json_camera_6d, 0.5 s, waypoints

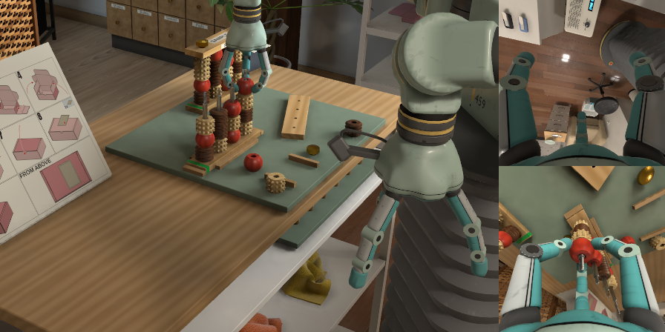R -9 -180 1751, -3 88 48, -3 48 -88, 33, tips 0 -25 145, 21 12 146, -21 12 145. L 181 97 917, -3 88 48, -19 -47 86, 142, tips 0 82 147, 71 -41 147, -71 -41 147. Base. Camera 826, 3 -88 -48
{"right": {"position": [-0.009, -0.180, 1.751], "rotation": [0.999, 0.035, -0.012, -0.028, 0.476, -0.879], "gripper": 0.033, "thumb": [0.000, -0.025, 0.145], "index": [0.021, 0.012, 0.146], "middle": [-0.021, 0.012, 0.145]}, "left": {"position": [0.181, 0.097, 0.917], "rotation": [-0.981, 0.065, -0.184, -0.193, -0.473, 0.860], "gripper": 0.142, "thumb": [0.000, 0.082, 0.147], "index": [0.071, -0.041, 0.147], "middle": [-0.071, -0.041, 0.147]}, "base": [0.000, 0.000, 0.000]}

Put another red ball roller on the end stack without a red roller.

{"right": {"position": [-0.010, -0.179, 1.751], "rotation": [0.999, 0.042, 0.001, -0.019, 0.471, -0.882], "gripper": 0.021, "thumb": [0.000, -0.025, 0.146], "index": [0.021, 0.013, 0.146], "middle": [-0.021, 0.013, 0.145]}, "left": {"position": [0.181, 0.097, 0.917], "rotation": [-0.981, 0.065, -0.184, -0.193, -0.474, 0.859], "gripper": 0.142, "thumb": [0.000, 0.082, 0.147], "index": [0.071, -0.041, 0.147], "middle": [-0.071, -0.041, 0.147]}, "base": [0.000, 0.000, 0.000]}
